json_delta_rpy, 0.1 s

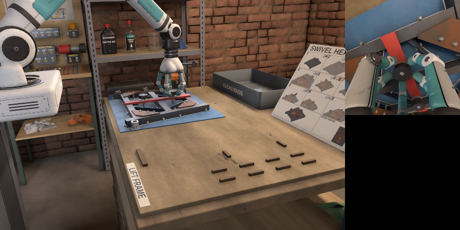R 607 241 72, 0 0 -100, -97 -25 0, 46, tips 0 -31 146, 29 -9 147, 18 25 147, -18 26 147, -29 -10 146. Base. Camera 256 -935 394, 27 91 -33, 95 -30 -4

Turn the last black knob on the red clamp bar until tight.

{"arm": {"rotation": {"roll": -0.1, "pitch": 0.1, "yaw": 0.3}, "middle": {"middle_x": -0.6, "middle_y": -1.3, "middle_z": 0.4}, "ring": {"ring_x": 1.2, "ring_y": -0.4, "ring_z": 0.6}}}
